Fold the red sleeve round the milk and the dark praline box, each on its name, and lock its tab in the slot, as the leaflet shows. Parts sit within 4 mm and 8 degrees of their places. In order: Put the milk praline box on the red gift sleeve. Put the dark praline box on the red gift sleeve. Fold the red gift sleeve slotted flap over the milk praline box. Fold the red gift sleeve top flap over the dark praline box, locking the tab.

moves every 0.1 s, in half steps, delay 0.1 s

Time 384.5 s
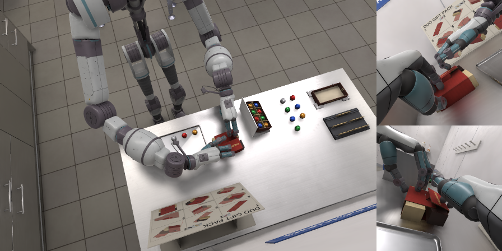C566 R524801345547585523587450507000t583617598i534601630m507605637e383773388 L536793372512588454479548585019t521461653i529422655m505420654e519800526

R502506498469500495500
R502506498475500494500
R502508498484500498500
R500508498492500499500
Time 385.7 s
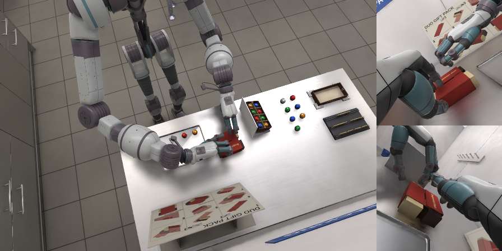C566 R521795343551586501584450519000t583617598i534599630m507605638e376773389 L536788377511588455479547586042t521473653i530410655m505411655e520800528

R403438493 L494432583e515488553
R415444492 L497440573
R435460492 L499456556
R459478496 L501474536
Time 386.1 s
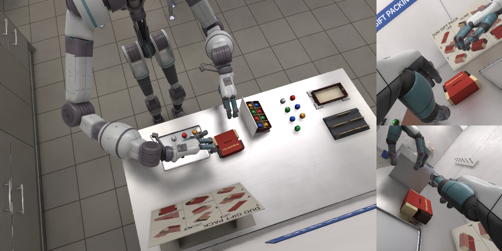C566 R503782341551586500584450519000t583617598i534600630m507605638e360768387 L535775393512588454479547586060t521482653i530402655m506402655e523797538

R482492498 L502490516
hold
hold
hold
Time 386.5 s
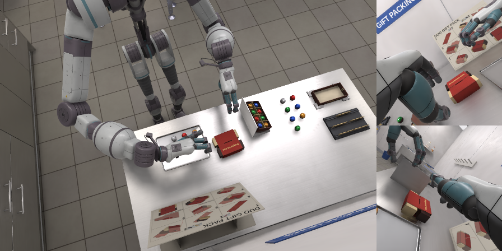C566 R499780340551586501584450519000t583617598i534600630m507605638e355766387 L535772396511588455479547586060t521482653i530402655m506401655e525796541

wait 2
R500504502 L498502502
hold
R498504502
hold
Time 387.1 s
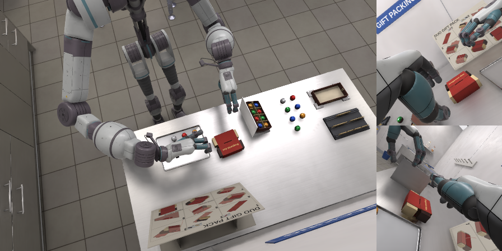C566 R499780341551586501584450519000t583617598i534600630m507605638e355766387 L535772396511589455479546586060t521482653i530402655m506401655e525796541

hold
hold
hold
hold
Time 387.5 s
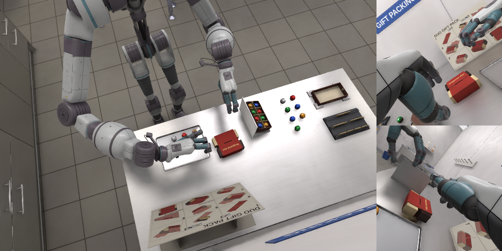C566 R499780341551586501584450519000t583617598i534600630m507605638e355766388 L535772396511589455479546586060t521482653i530402655m506401655e525796541

hold
hold
hold
hold
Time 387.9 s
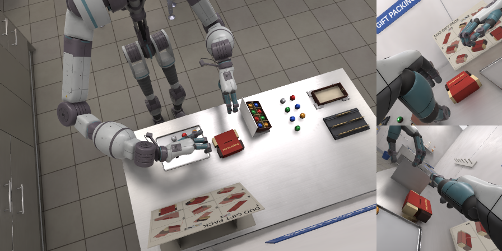C566 R499780341551586501584450519000t583617598i534600630m507605638e355766388 L535772396511589455479546586060t521482653i530402655m506401655e525796541

done
